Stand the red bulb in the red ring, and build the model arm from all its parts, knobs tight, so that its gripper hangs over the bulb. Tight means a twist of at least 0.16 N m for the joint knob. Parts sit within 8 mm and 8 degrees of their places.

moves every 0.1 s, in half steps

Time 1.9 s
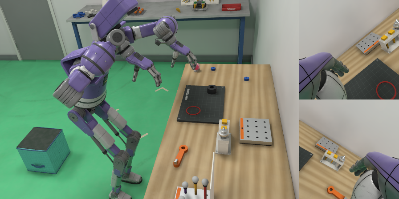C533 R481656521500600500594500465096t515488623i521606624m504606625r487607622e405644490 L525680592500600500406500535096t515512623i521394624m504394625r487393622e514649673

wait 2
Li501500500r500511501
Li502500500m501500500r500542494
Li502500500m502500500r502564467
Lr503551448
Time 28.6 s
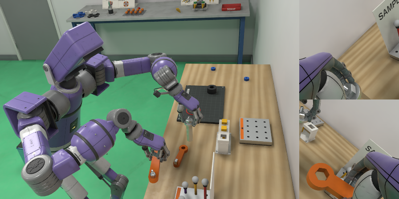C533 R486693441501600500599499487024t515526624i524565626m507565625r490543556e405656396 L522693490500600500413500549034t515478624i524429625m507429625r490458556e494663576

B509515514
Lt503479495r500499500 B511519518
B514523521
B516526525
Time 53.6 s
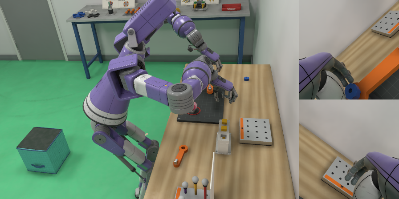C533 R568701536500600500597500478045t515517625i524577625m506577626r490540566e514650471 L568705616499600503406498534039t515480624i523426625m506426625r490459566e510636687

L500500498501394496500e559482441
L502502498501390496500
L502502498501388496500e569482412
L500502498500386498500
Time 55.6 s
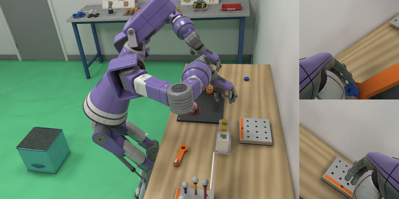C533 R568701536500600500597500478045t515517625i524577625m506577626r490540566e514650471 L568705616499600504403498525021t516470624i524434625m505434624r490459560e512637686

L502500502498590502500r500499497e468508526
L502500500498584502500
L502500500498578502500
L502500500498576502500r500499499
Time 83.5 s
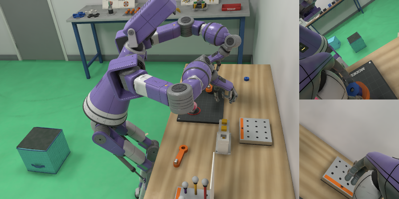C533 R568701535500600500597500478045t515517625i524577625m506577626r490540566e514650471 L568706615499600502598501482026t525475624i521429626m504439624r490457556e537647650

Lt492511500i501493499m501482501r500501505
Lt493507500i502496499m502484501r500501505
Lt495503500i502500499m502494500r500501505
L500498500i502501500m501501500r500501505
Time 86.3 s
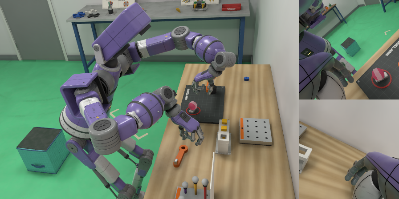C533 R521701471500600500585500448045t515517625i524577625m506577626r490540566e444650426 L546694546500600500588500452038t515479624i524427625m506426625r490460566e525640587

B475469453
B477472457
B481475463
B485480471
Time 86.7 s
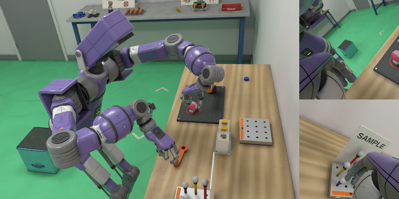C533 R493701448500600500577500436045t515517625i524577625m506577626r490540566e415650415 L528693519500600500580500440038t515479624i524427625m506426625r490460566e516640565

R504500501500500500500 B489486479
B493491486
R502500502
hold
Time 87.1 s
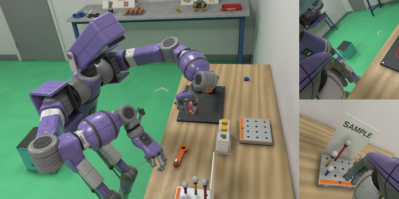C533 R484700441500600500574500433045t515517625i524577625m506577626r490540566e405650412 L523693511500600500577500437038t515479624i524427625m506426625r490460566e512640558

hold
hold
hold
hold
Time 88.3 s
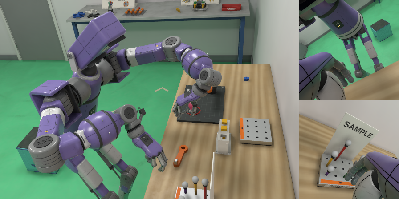C533 R484701442500600500574500433045t515517625i524577625m506577626r490540566e405650412 L520697507500600501600500495038t515479624i524427625m506426625r490460566e514641565

Re502500500 L491512486498430502500e503500554
L491512486498428500500e500496561
L490514488500428500500e498496561
L491510486498428500500
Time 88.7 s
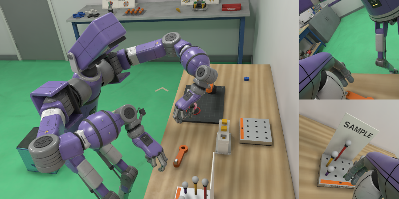C533 R484701442500600500574500433045t515517625i524577625m506577626r490540566e405650412 L519699505500600501592499539038t515479624i524427625m506426625r490460566e514641576

L491514486498430500500
L489514485498428500500e491488555
L489516485498428500500e488480551
L489516485498428500500e486472540
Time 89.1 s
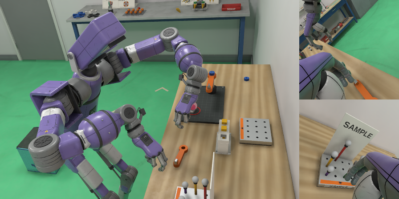C533 R484700442500600500574500433045t515517625i524577625m506577626r490540566e405649412 L516702502500600501561499579038t515479624i524427625m506426625r490460566e512639587

L490518488500430500500e487470526
L490518488500430500500e488472518
L491518486498434498500e490474508
L491518486498436498500
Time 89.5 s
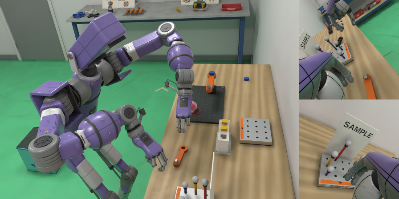C533 R484701442500600500574500433045t515517625i524577625m506577626r490540566e405649412 L514706498500600501510499600038t515479624i524427625m506426625r490460566e510633591

L490516488498440500500e483440472
L490514490500446502500e488456469
L489516492500450502500e502496482
L490520490500444500500e518542493
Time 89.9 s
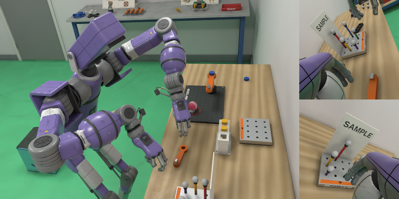C533 R484701442500600500574500433045t515517625i524577625m506577626r490540566e405649412 L512710496499600501472499596038t515479624i524427625m506426625r490460566e508625586

L493524486500434498500e528572491
L495528483498428498500e526564471
L493528482498428498500
L489538482498426500500
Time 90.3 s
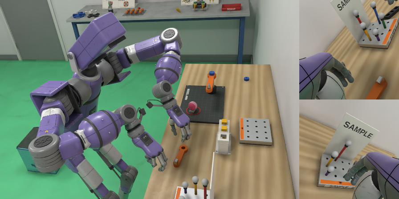C533 R484701442500600500574500433045t515517625i524577625m506577626r490540566e405649412 L510715493500600500429500571038t515479624i524427625m506426625r490460566e513637580

L489548483500428500500
L492554488500444498500
L493554493500462498500e502534441
L496536497500480500500
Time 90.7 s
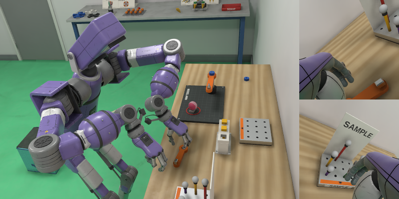C533 R484701442500600500574500433045t515517625i524577625m506577626r490540566e405649412 L509725491500600500410500543038t515479624i524427625m506426625r490460566e514645565

hold
hold
L500500500
hold
L503510496
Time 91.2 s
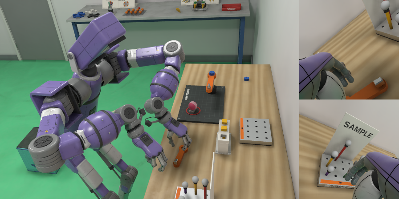C533 R484701442500600500574500433045t515517625i524577625m506577626r490540566e405649412 L509727491500600500408500540038t515479624i524427625m506426625r490460566e514646563

L507522493500502498500
L507538493
L503550495t500499500i500502500m500501500
L502550498t500496500i500505500m500504500e500530488
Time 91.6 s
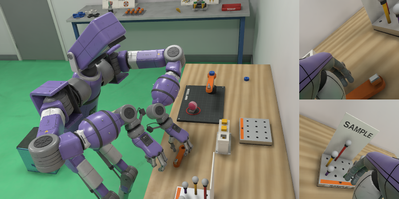C533 R484701442500600500574500433045t515517625i524577625m506577626r490540566e405649412 L510735490500600500409500541037t515479624i524427625m506427625r490460566e514651561

L500544500i500505500e500524490
L500528500t500496500i500505500m500504500
Lt500497500i500505500m500504500
Lt500497500i500505500m500504500
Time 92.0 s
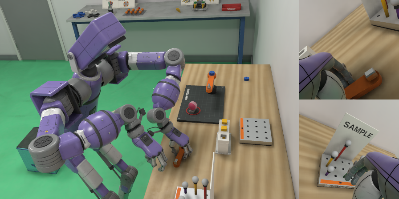C533 R484701442500600500574500433045t515517625i524577625m506577626r490540566e405650412 L510740490501600500409500541027t515475624i524434626m506432625r490460566e514655560

Lt500496500i500505500m500504500
Lt500496500i500506500m500504500
Lt500501500i500501500m500504501
Lm500504501
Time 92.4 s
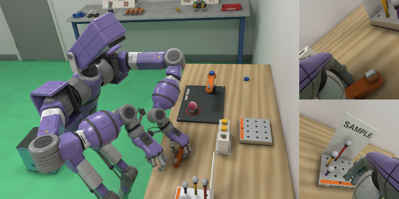C533 R484701442500600500574500433045t515517625i524577625m506577626r490540566e405650412 L510740490501600500409501540023t515475625i524437626m506437626r490460566e514655560

Lm500505500
Lt501491498i499506498m500503498r500500499
Lt502481495i499510497m500506496r500500497
Lt503472491i498514496m499509495
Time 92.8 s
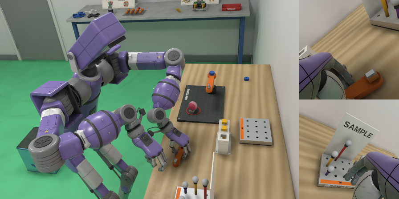C533 R484701442500600500574500433045t515517625i524577625m506577626r490540566e405650412 L510740490501600500409500541020t515474624i524438625m506438625r490460564e514655560

L500490500t503473491i498513496m499510495r500500497
L502474500r500500497
L504452509500502500500i498514495
L508432520500506500500r500500497e502448541
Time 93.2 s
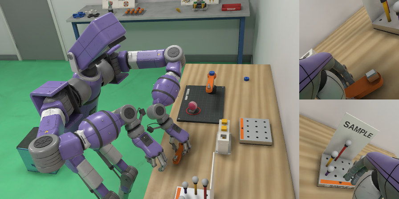C533 R484701442500600500574500433045t515517625i524577625m506577626r490540566e405650412 L511733491501600500409500541019t515473624i524438626m506438625r490460561e515652562

L520418543500514500500r500500497e501436578
L528416563500522500500e492438609
L536420583500528500500r500499497e484444642
L541430592500530502500
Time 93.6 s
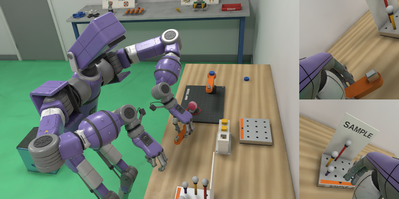C533 R484701442500600500574500433045t515517625i524577625m506577626r490540566e405649412 L517716505501600500417501556019t515473624i525438626m506438625r490459557e513639582

L544438597502532502500e458494657
L543444599502534502500i497514495r500499499e446520654
L545452601500534500500e436538642
L548454606500536500500e429548626
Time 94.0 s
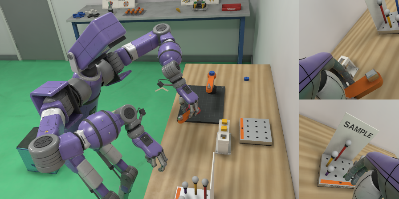C533 R484700442500600500574500433045t515517625i524577625m506577626r490540566e405650412 L526705525500600499432500574019t515473624i524438626m506438625r490458556e503642614

L548460608502536500500e430550604
L548464608502538500500e432542582
L550468608502538500500
L550470608502538500500
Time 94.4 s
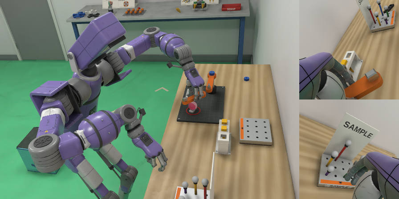C533 R484701442500600500574500433045t515517625i524577625m506577626r490540566e405649412 L536698547500600500454500589019t515473624i524438626m506438625r490458556e489651632

L546478605502536500500
L541484598502534500500
L533496578502528500500
L524506552502520498500
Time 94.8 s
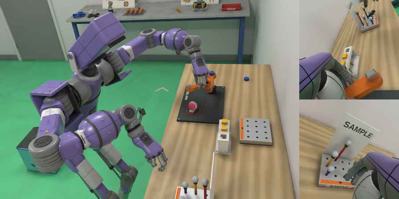C533 R484701442500600500574500433045t515517625i524577625m506577626r490540566e405649412 L543695566500600500474500596019t515473624i524438626m506438625r490458556e484654637

L515508527502510498500
L504504509502504500500
L500500500
hold
hold
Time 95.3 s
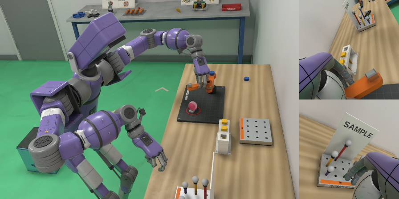C533 R484701442500600500574500433045t515517625i524577625m506577626r490540566e405649412 L545696568500600500477500597019t515473624i524438626m506438625r490458556e484654637

L502500509
L506502522
L510506533500498502500
L509510535499496504500
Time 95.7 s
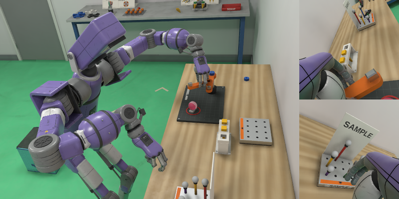C533 R484701442500600500574500433045t515517625i524577625m506577626r490540566e405649412 L546697572500600500476500597019t515473624i524438626m506438625r490458556e483655637

L510516531499496504500
L508522522t502475492i498515494m500510496r500499500
L503524513
L501520504
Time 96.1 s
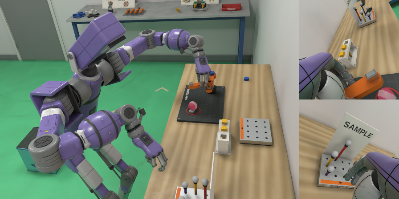C533 R484701442500600500574500433045t515517625i524577625m506577626r490540566e405649412 L547701576498600500475500597019t514473624i524439625m506438625r490457556e482656638

L500514500
L500514500
L500514500
L500514500
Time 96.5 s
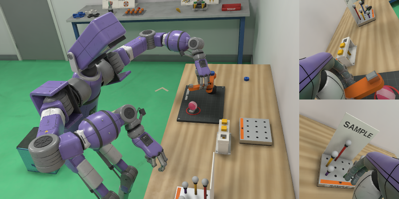C533 R484701442500600500574500433045t515517625i524577625m506577626r490540566e405649412 L547704577498600500475500597019t513473624i525439625m506438625r490457556e482656638

L500516500t505474492
L500518500
L500514502
L500508502
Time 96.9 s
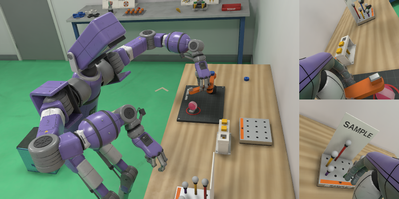C533 R484701442500600500574500433045t515517625i524577625m506577626r490540566e405649412 L547707576498600500475500597019t514473624i525439625m506438624r490457556e482656638

hold
hold
L500488500
L500474500
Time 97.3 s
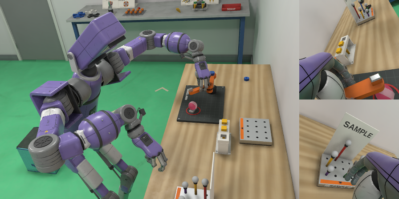C533 R484701442500600500574500433045t515517625i524577625m506577626r490540566e405649412 L547706576498600500475500597019t514473624i525439625m506438625r490457556e482656638

L500462500
L502460498500498502500
L506464491499498506500t506474491
L510470482500496510500
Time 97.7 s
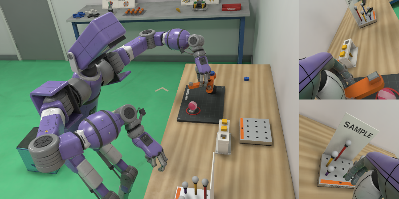C533 R484701442500600500574500433045t515517625i524577625m506577626r490540566e405649412 L547699576497600500474500597019t514473624i525439625m506438625r490457556e483655637

L516484471501494515500
Re500500498 L521492466500494518500e540472465
L522498464500492520500e543472460
L521496466498492518500e536476462
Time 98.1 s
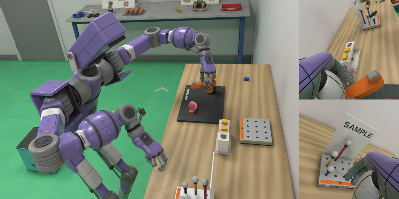C533 R484701442500600500574500433045t515517625i524577625m506577626r490540566e405649412 L550696570486599499471496596019t515473624i525439625m506438625r490457556e491650630

L511500478500496510500
hold
hold
L500500500
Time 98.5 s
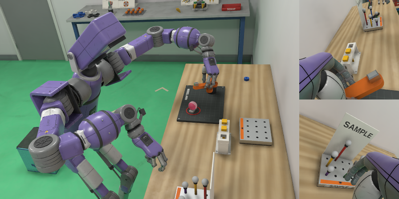C533 R484701442500600500574500433045t515517625i524577625m506577626r490540566e405650412 L552696567480598499468494595019t515473624i525439625m506438625r490457556e494648627

L500500502
L496502511500500498500
L489502524501500496500
L483504533500502490500
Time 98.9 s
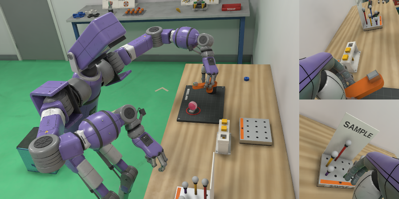C533 R484701442500600500574500433045t515517625i524577625m506577626r490540566e405650412 L551696569481598499468495595019t515473624i525439625m506438625r490457556e492649629

L481508535501504484500
L481516531501504484500
L487522524500502488500
L493524513499502494500
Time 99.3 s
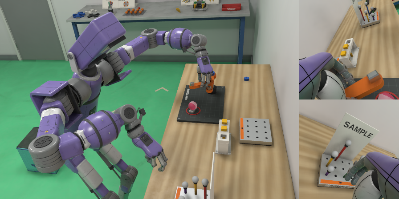C533 R484701442500600500574500433045t515517625i524577625m506577626r490540566e405650412 L548699575491600500470497595019t515473624i525439625m506438625r490457556e485654636

L497522505
L500518502
L500516502
L500514500
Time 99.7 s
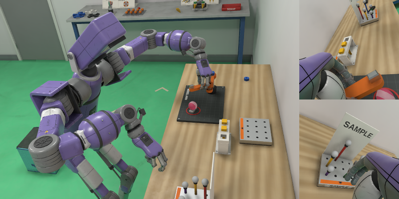C533 R484701442500600500574500433045t515517625i524577625m506577626r490540566e405650412 L548704576492600500471498596019t515473624i525439625m506438625r490457556e484655637

L500514500
L500518500
L500520502
L500514502i496515494m500509496
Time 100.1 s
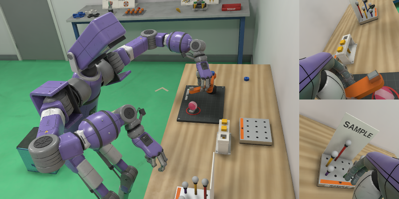C533 R484701442500600500574500433045t515517625i524577625m506577626r490540566e405650412 L548707576492600500471498596019t515473624i525439625m506438625r490457556e484655637

hold
hold
Lt503480494i498512496m499507497
L500498500t501493499i500504499m500502499
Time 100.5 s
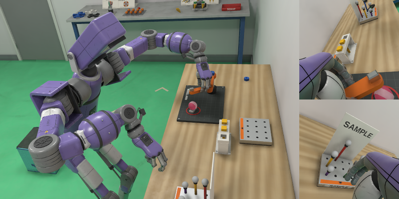C533 R484701442500600500574500433045t515517625i524577625m506577626r490540566e405650412 L548707576492600500471498596020t515473624i523439625m507438625r490457556e484655637

Lt500501500i501500500m500499500
Lt500501500i500499500m500499500
Lt501501500i500498500m500498500
Lt501502500i500498500m500498500
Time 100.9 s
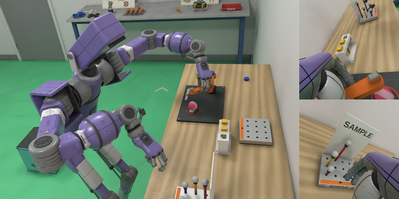C533 R484701442500600500574500433045t515517625i524577625m506577626r490540566e405650412 L548707576492600500471498596024t515475624i524437626m507436625r490457556e484655637

Lt501505500i500493500m500494500r500501501
Lt500506500i500491500m500492500r500501505
Lt500503500r500501505
Lr500501505
